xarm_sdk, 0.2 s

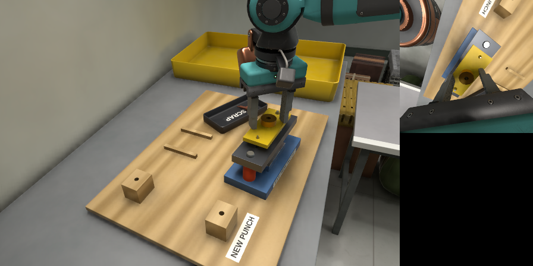R 675 74 140, -1 0 -100, 69 72 0, 56. Camera 511 548 480, 46 -65 -60, -84 -54 -6
arm.set_servo_cartesian([675.2, 73.6, 140.0, -179.7, -0.4, 136.3])
arm.set_gripper_position(434)

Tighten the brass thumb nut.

arm.set_servo_cartesian([675.1, 74.2, 158.2, -179.7, 0.1, 136.7])
arm.set_gripper_position(605)
